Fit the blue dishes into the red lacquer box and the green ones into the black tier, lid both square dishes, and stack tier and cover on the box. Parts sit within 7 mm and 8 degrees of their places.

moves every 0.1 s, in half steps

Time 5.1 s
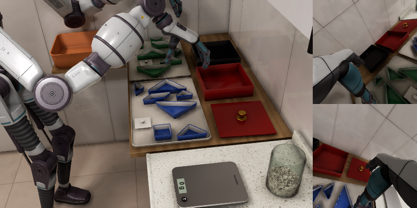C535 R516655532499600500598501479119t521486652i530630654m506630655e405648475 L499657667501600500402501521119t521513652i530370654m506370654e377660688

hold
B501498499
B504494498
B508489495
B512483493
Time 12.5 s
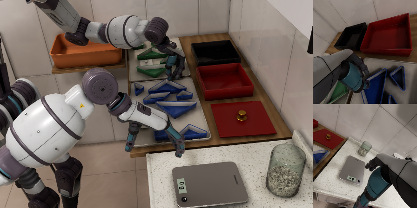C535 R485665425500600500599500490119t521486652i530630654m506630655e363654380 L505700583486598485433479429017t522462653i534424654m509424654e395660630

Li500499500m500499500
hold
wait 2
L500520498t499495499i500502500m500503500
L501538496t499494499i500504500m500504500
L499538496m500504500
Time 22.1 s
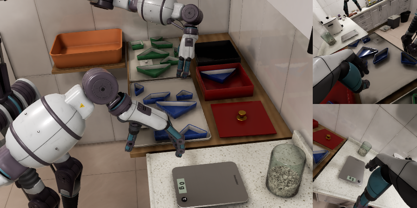C535 R485665425500600500599500490119t521486652i530630654m506630655e363654380 L515694581484598509499491600018t521461653i534423654m509423654e425625650

L431508490487462508500
L435508489489464506500
L435508489489464506500e414502528
L431510488489462504500e390540508
L425514489487460504500e367558495
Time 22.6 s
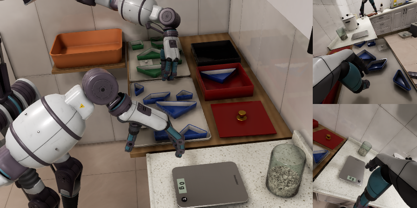C535 R485665425500600500599500490119t521486652i530630654m506630655e363654380 L495696577477597491463500593018t521461653i534423654m509423654e403624659

L421514490487458504500e369544493
L417518489487456504500e360530493
L410522486486452502500e344530481
L419520488488458500500e355524475
L442514492490470500500
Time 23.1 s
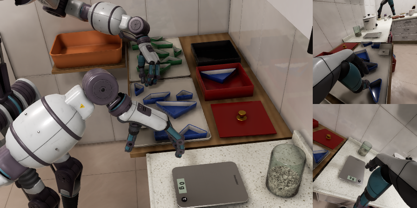C535 R485665426500600500599500490119t521486652i530630654m506630655e363654380 L473700574482594470429508570018t521461653i534423654m509423654e365633656

L470506493494484499500
L489508498498494500500
L500502500
L502500500
hold
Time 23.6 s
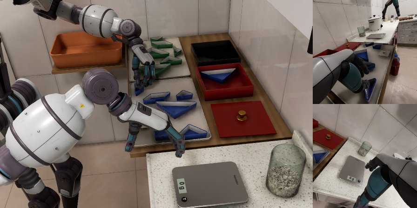C535 R485665425500600500599500490119t521486652i530630654m506630655e363653380 L469701573485593467424511564018t521461653i534423654m509423654e357635654

L498512500t500498500i500503500m500503500
L500530500t500496500i500504500m500504500
L500538500i500504500m500504500
L500530500t500497500i500505500m500504500
L498518502500498500500t500497500i500505500m500504500
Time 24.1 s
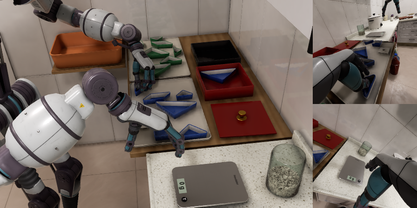C535 R485665425500600500599500490119t521486652i530630654m506630655e363653380 L469708573485593467424511564009t521457653i534427655m509428654e357637653

L500506500i500505500m500504500
L500502500t500497500i500505500m500505500
Lt500497500i499500500m500505500
Lt500497500m500504500
Lt500499500i499502500m500500499
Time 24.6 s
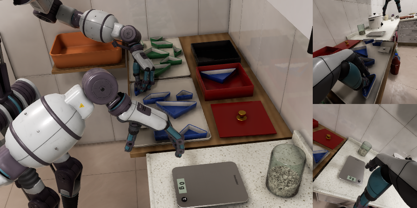C535 R485665425500600500599500490119t521486652i530630654m506630655e363653380 L469708573485593466424511564001t522454653i533431655m509434655e357638652

L500500500t500495498i499506499m500502498
L500498500t501490496i499508497m499505497
L500486500t501488496i499507497m499506497
L500468500t501488496
L504446499500498500500t501492498i499503499m500504499
